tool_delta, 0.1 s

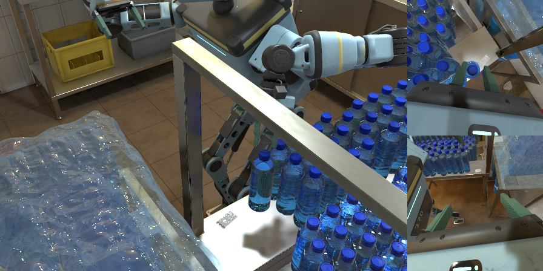R -249 582 1185, 49 58 -64, -75 -9 -66, 110. L 147 699 790, -13 86 -50, -97 -1 23, 36. Camera 949, -1 65 76, 100 1 0

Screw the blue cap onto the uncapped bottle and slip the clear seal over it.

R500500500 L495501506499499503498
